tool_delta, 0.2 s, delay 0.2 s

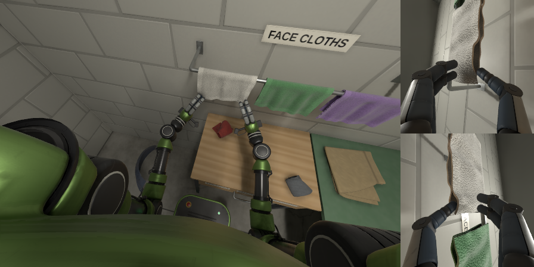R 194 486 437, -40 -66 63, -20 -61 -77, 36, tips 0 -27 146, 12 26 147, -12 26 146. L 5 498 483, 65 -66 37, 19 62 76, 35, tips 0 27 145, 12 -26 147, -12 -26 146. Base. Head 14 60. Camera 1637, 0 87 50, 100 0 0

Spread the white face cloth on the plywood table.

R491515516t500501499i500500499m500500500 L491485517500500500499t500500500i500500500m500500500 B500500500
